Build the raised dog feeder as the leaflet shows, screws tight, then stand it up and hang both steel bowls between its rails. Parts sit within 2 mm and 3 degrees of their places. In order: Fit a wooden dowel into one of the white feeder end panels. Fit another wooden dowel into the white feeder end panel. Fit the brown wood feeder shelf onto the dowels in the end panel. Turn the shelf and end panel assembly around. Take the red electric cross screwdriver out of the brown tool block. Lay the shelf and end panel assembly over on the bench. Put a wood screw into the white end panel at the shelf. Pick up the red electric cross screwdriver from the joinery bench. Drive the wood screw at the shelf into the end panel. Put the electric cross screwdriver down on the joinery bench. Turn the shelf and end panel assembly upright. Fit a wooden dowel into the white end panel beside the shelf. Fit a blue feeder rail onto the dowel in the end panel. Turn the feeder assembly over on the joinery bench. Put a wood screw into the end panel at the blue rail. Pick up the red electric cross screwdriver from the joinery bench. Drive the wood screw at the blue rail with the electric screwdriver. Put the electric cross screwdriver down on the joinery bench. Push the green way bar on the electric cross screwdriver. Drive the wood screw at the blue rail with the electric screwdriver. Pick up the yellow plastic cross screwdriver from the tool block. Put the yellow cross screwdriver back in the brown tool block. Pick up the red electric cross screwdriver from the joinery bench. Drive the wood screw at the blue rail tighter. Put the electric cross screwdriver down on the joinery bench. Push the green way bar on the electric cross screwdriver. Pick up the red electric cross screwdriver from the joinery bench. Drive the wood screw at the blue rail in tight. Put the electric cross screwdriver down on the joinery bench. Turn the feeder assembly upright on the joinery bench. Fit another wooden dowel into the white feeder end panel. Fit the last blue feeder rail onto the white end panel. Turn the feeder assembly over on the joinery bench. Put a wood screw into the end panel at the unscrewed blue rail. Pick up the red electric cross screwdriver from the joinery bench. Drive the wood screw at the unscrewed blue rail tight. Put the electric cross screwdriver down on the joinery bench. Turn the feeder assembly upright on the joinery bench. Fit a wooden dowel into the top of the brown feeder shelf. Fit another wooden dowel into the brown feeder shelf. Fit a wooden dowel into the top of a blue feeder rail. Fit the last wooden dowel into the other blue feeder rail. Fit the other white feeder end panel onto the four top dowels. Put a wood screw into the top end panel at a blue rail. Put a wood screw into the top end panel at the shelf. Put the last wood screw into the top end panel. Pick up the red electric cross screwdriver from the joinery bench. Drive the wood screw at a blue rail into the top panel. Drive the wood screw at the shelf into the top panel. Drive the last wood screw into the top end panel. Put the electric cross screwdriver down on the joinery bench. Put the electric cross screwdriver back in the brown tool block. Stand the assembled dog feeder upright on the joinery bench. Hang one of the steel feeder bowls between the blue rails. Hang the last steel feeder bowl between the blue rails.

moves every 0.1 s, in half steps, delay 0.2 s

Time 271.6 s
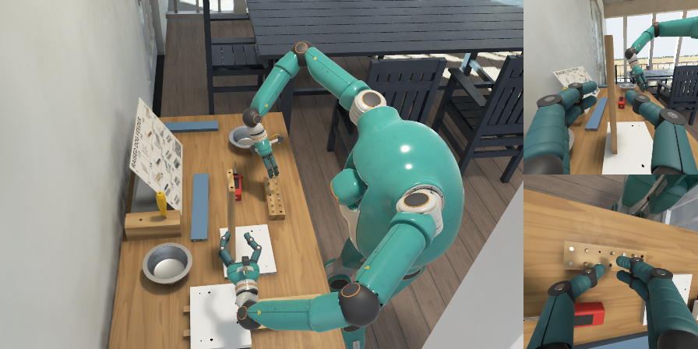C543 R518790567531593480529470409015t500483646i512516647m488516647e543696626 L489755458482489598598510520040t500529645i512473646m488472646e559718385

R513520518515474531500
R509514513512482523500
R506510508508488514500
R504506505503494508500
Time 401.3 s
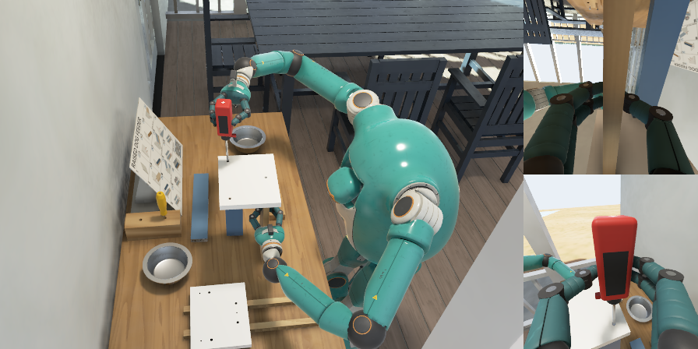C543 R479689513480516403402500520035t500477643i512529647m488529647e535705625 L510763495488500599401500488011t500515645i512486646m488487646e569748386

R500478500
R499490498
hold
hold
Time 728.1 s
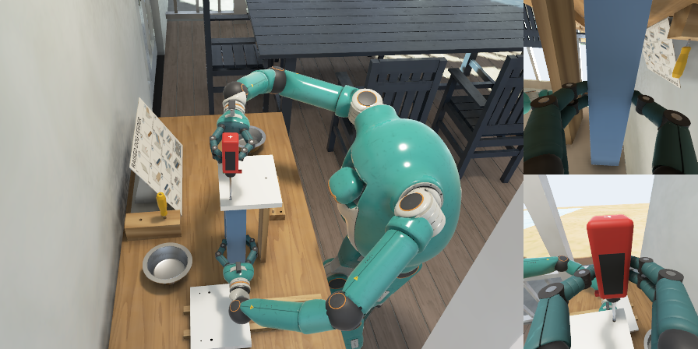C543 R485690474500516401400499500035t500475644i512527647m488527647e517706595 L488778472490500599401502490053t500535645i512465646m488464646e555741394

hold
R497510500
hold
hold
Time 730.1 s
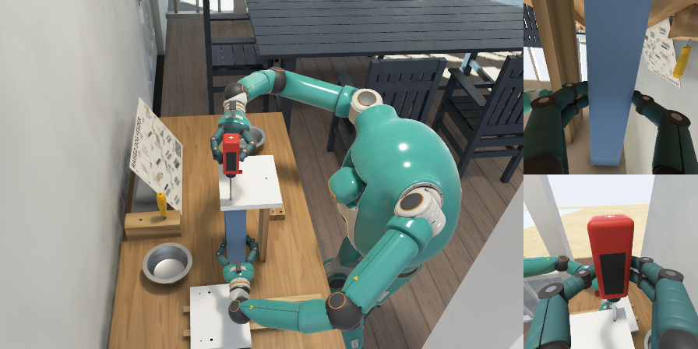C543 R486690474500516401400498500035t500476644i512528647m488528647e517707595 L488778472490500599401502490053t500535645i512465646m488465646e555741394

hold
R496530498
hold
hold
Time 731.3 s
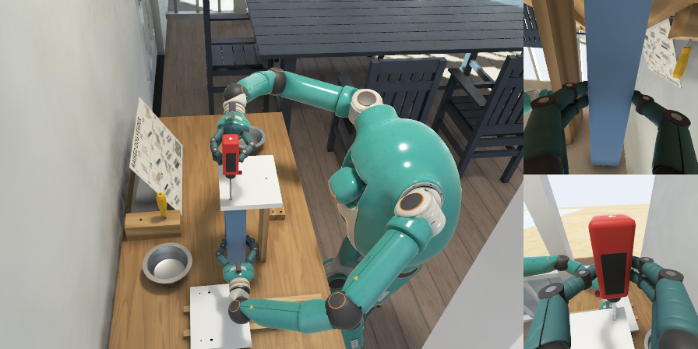C543 R485691475500516401400498500035t500476644i512528647m488528647e517707595 L488778472490500600401502490053t500535645i512465646m488465646e555741394

R496532498
hold
hold
R496532498
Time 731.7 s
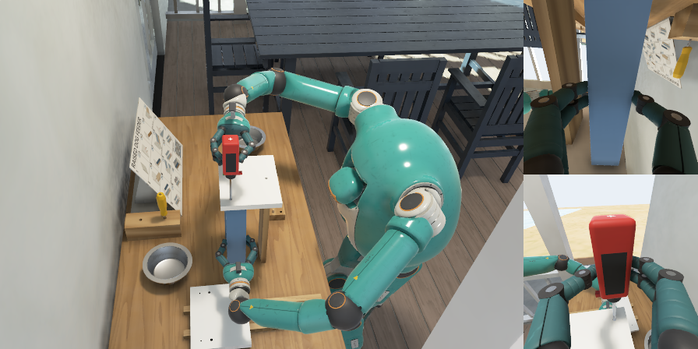C543 R485691474500516401400498500035t500476643i512528647m488528647e517708595 L488778472490500600401502490053t500535645i512465646m488465646e555741394

hold
hold
hold
hold
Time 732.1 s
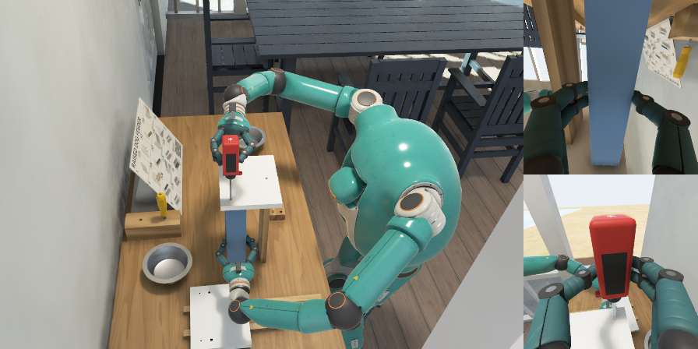C543 R485692474500516401400498500035t500477643i512528647m488529647e517708596 L488778472490500600400502490053t500535645i512465646m488465646e555741394

hold
hold
hold
Ri500465486m500465486
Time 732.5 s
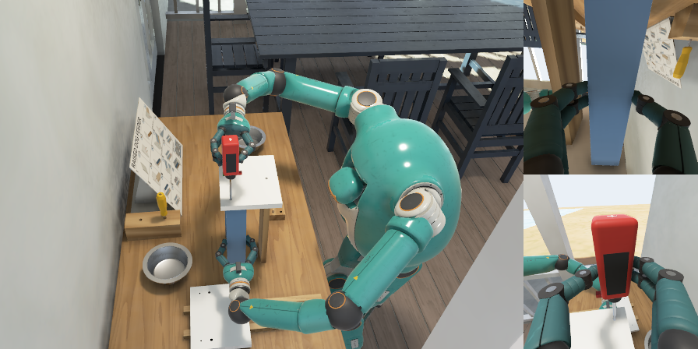C543 R486692474500516401400498499035t500478643i512529648m488530648e517708595 L488778472490500600400502490053t500535645i512465646m488465646e555741394

hold
hold
hold
hold
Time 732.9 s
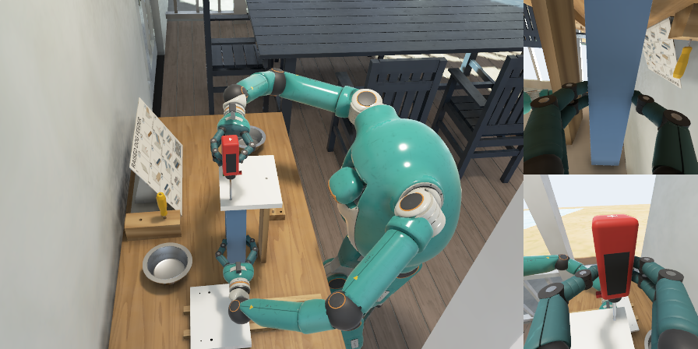C543 R486692474501516401400498499035t500478643i512529648m488530648e516708595 L488778472490500600400502490053t500535645i512465646m488465646e555741394

hold
hold
hold
R496524498
R496516498
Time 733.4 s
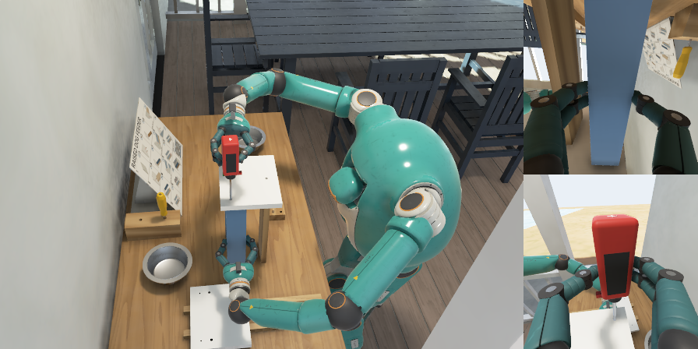C543 R486692474501516401400498499035t500478643i512529648m488530648e516708595 L488778472490500600400502490053t500535645i512465646m488465646e555741394

R494500499
R497482500e503472500
R497466500e502466499
R500456500
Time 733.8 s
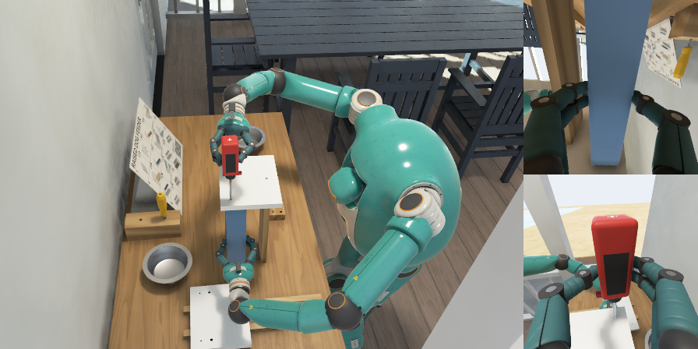C543 R485692474501517402400499499035t500478643i512529648m488530648e516707595 L488778472490500600400502490053t500535645i512465646m488465646e555741394

R498470501
R498480501
hold
hold
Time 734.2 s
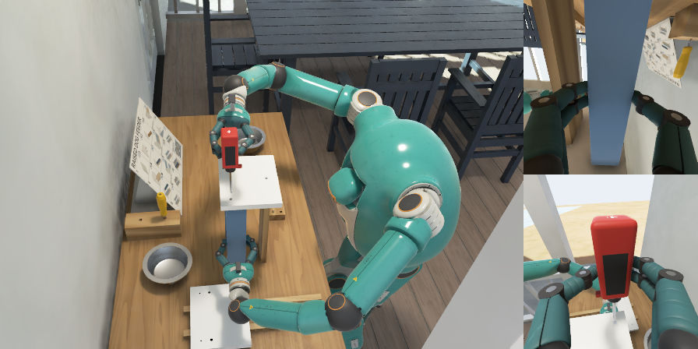C543 R485684474500518402400499500035t500477643i512529648m488529648e517701594 L488778472490500600400502490053t500535645i512465646m488465646e555741394

hold
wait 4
R497504500
hold
hold
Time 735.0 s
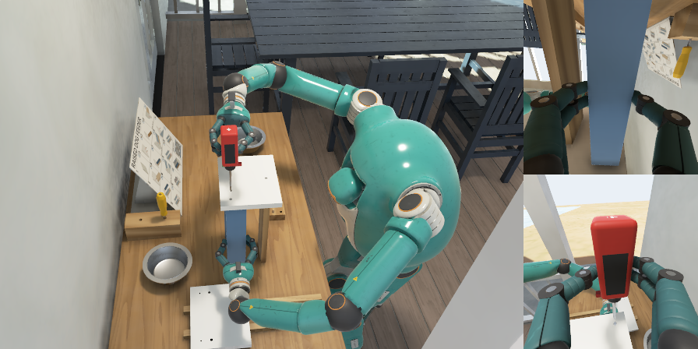C543 R485683474500518402400499500035t500477643i512529648m488529648e517700594 L488778472490500600401502490053t500535645i512465646m488465646e555741394

R498502501
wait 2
R497498510501500502500
R494494522506502505500
R486500548515506511500
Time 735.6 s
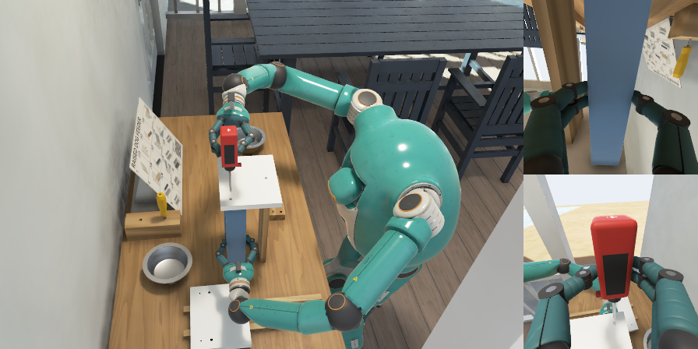C543 R485684474500518402400500500035t500477643i512529648m488529648e517701594 L488778472490500599401502490053t500535645i512465646m488465646e555741394

R480512574525508517500
R474524596531508522500
R473530605535508527500
R470536609536510526500e543472558
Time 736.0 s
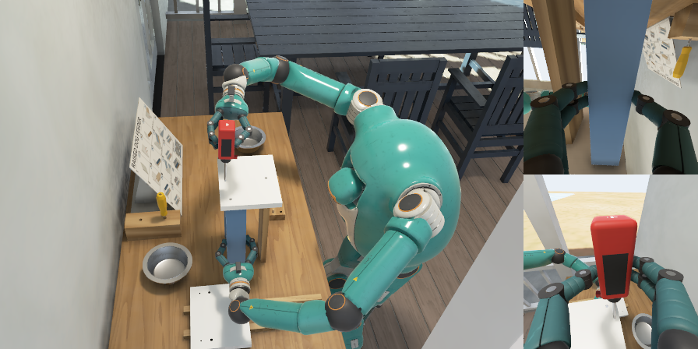C543 R482685484494528404400491504035t500477643i512529648m488529648e520697600 L488778472490500599401502490053t500535645i512465646m488465646e555741394

R472536610536510526500
R472536610536510526500
R473540605537510523500
R480552594533510515500
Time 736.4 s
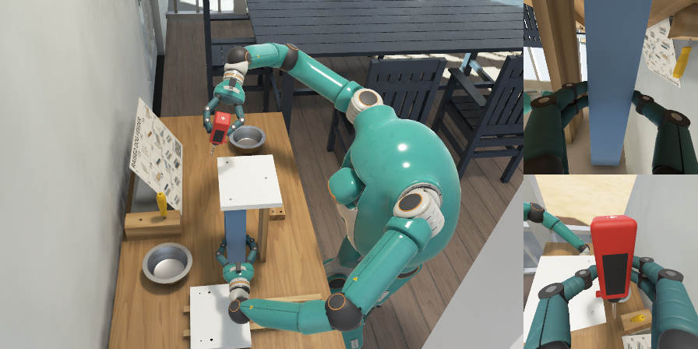C543 R475693510478552417405468505035t500477643i512529648m488529647e531691616 L488778472490500599401502490053t500535645i512465646m488465646e555741394

R490566582529512506500
R503586568524512492500e529502529
R511598556521512482500e522506523
R516606548521512477500e515510517
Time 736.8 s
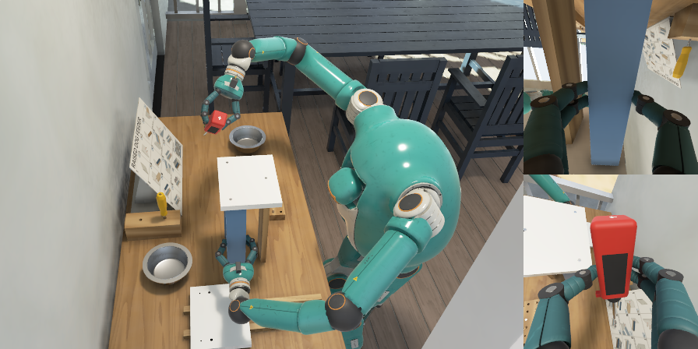C543 R471704528467565432409458504035t500477643i512529648m488529647e537691622 L488778472490500599401502490053t500535645i512465646m488465646e555741394

R517612547521514477500
R517604547519514479500
R518608549519512476500
R518608549519512476500
